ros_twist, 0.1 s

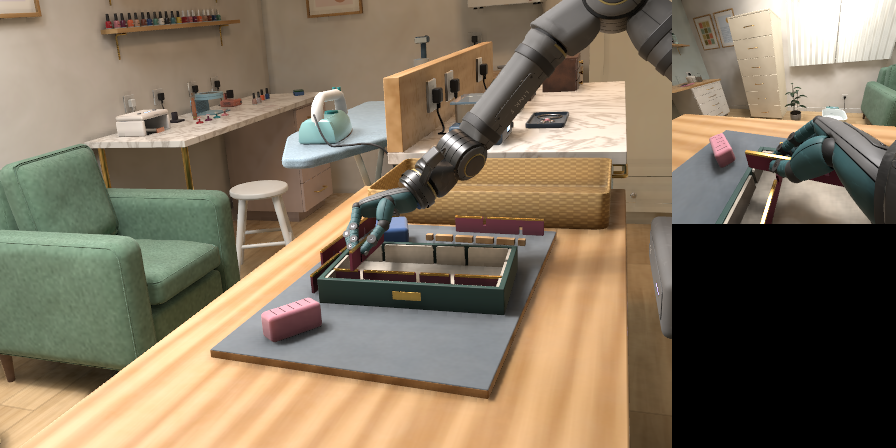R 580 148 81, 10 76 -64, 99 -11 2, 0, tips 13 33 104, 18 44 106, 3 46 104. Base. Camera 253 1054 409, 36 -89 -29, -93 -35 -8

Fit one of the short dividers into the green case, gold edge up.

twist: {linear: {x: -0.001, y: -0.004, z: -0.023}, angular: {x: -0.12, y: -0.03, z: 0.00}}
gripper: {position: 0.000}
thumb: {thumb_x: 0.000, thumb_y: 0.000, thumb_z: 0.000}
index: {index_x: 0.000, index_y: 0.000, index_z: 0.000}
middle: {middle_x: 0.000, middle_y: 0.000, middle_z: 0.000}
cmd_vel: {linear: {x: 0.000, y: 0.000}, angular: {z: 0.00}}
